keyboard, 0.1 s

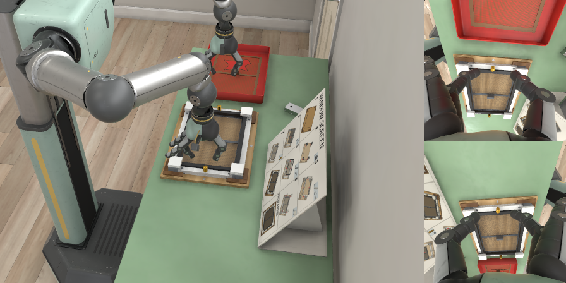R -27 1026 1006, 0 100 2, -99 0 15, 52, tips 0 -36 144, 23 100 132, 0 34 146, -23 98 133. L 38 1026 1418, -1 100 -2, 99 0 -16, 52, tips 0 36 145, 23 -99 132, 0 -34 146, -23 -102 129. Base. Camera 2025, 0 69 72, 100 0 0

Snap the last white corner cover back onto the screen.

R> a15 r5 s7 L> a13 r5 w11 i1 index 0 -1 -1
